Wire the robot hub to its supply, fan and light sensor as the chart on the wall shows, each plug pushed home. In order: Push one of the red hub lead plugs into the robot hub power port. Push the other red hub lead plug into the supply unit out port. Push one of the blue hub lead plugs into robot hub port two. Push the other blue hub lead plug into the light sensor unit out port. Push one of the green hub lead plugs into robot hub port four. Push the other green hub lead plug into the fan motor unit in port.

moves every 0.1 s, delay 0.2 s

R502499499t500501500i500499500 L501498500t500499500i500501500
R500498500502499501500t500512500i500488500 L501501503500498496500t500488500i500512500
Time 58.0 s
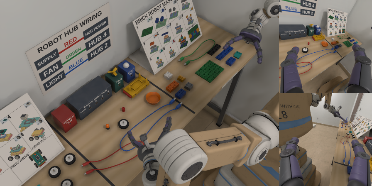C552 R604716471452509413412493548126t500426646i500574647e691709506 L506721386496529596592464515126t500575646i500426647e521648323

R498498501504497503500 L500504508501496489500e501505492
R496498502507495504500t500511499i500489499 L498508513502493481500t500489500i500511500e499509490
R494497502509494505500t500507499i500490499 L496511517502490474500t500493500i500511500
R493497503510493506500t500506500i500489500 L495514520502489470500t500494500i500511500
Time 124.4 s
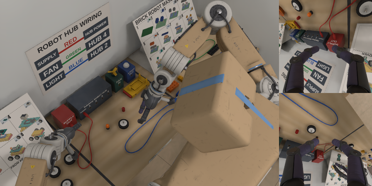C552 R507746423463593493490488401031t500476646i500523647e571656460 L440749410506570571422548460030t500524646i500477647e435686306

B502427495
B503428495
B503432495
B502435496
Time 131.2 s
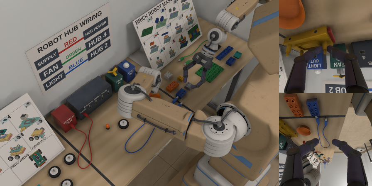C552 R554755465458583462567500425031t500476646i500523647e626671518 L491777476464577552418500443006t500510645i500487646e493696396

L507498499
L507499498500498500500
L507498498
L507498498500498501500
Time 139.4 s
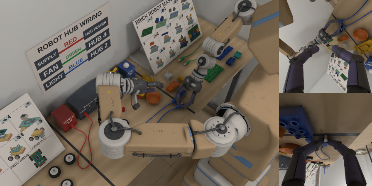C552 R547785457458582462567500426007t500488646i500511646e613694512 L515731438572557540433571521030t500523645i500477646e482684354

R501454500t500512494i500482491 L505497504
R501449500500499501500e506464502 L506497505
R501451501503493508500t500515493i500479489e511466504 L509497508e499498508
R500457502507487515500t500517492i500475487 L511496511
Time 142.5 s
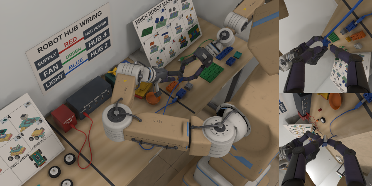C552 R544739461428559463568570478007t500488645i500511646e632672520 L538737457575554538435572523016t500517645i500485645e483691372

L508505500i500494502
L507503500
hold
L502500499
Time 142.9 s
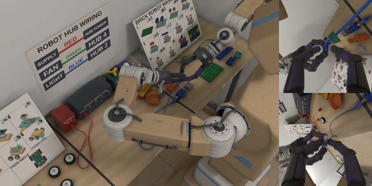C552 R544739461428559463568570478007t500488645i500511646e632672520 L541739457575554538435572523024t500521646i500480646e483693372

hold
hold
Lt500495500i500505500
hold
Lt500495500i500505500
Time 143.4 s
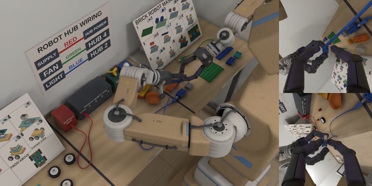C552 R544739461428559463568570478007t500488645i500511646e632672520 L541740457575554539435572523023t500520646i500480647e483693372

Lt500495500i500505500
Lt500495500i500505500
Lt500499500i500505500
Lt500495498i500508497
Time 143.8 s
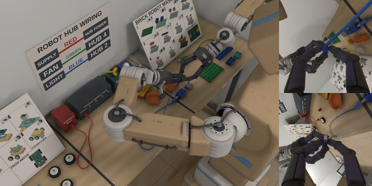C552 R544739461428559463568570478007t500488645i500511646e632672520 L541740457575554539435572523012t500514646i500485647e483693372

Lt500485493i500522489
Lt500476487i500533480
Lt500475486i500534479
Lt500475486i500535479
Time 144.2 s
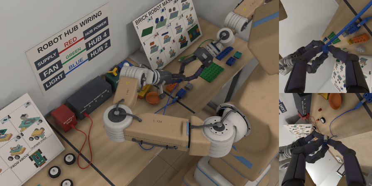C552 R544739461428559463568570478007t500488645i500511646e632672520 L541740457575554539435572523009t500513646i500488646e483693372

hold
Lt500476487
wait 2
Rt500506498i500492497
Rt500501500i500499500
Rt500498500i500502500
Rt500496500i500504500
Rt500490500i500511500
Rt500489500i500511500
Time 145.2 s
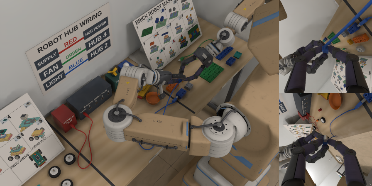C552 R544739461428559463568570478011t500485646i500513647e632672520 L541740457575554539435572523008t500512645i500488646e483693372

Rt500494500i500508500
hold
hold
hold
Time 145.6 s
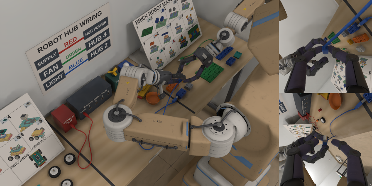C552 R544739461428559463568570478030t500476646i500523647e632672520 L541740457575554539435572523008t500512645i500488646e483693372

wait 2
R504496501
R509492504
R513490507 L501498499
R515491509 L498498497
R512499508498503494500 L493497492501499501500
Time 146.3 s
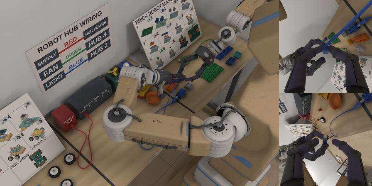C552 R547737462428559463568570478030t500476646i500523647e636671521 L541740457575554539435572523008t500512645i500488646e483693372

R505510508495508482500 L488496486502498504500
R498519506493512473500 L483494481503497506500e496488476
R493526505493514470500 L478493479503497506500e498489473
R492530505495516471500 L477493478503497506500e499493472
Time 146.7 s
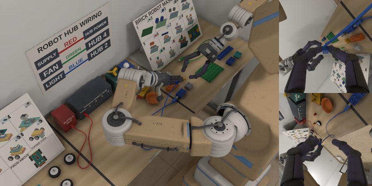C552 R550741466439571465579552467030t500477646i500523647e634666519 L536738452571557542431569523008t500512645i500488646e482691365

R492532506496517471500 L478494477503497507500e499492471
R492532505498518473500 L480494478502497507500
R492531503500518474500 L482494481502497506500
R494532501501514480500 L484494485502498504500
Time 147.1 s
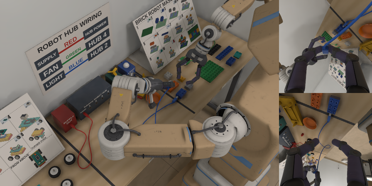C552 R547755469464589470582515445030t500477646i500523647e617666511 L526736443563561548424561523008t500512645i500488646e481687352

R495533498501507491500 L489496489501499502500
R497530498 L494497493
R498525497e489516493 L498497496
R500516498e492511494 L499498498
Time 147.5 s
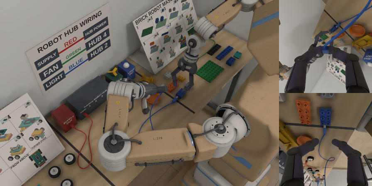C552 R544770468478594474575500434030t500477646i500523647e605674504 L519735438560562551421558522008t500512645i500488646e482686345

R500507498
hold
hold
R502498500
